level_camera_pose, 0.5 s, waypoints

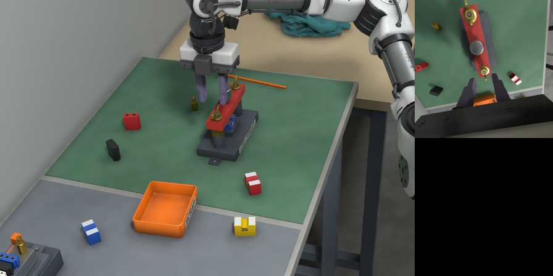R -51 781 1201, 0 100 -1, 94 -1 -35, 34. Base. Camera 932, -5 59 80, 100 8 0
R487695550500600499594499465034 B500500500

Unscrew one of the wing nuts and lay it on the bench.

R488705551
